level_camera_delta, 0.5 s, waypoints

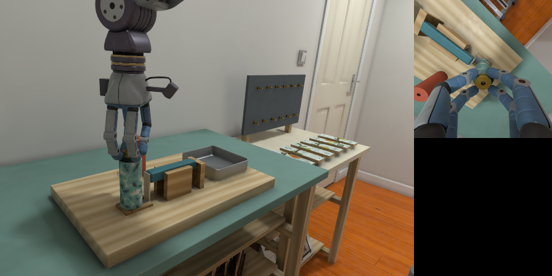R -138 191 510, 0 100 0, -11 0 -99, 17, tips 18 -16 147, 18 16 147, -18 16 147, -18 -17 146. Base. Camera 347, 2 29 96, 100 -6 0

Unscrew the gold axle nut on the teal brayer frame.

R500500500500629499499t500500500i500500500m500500500r500500501
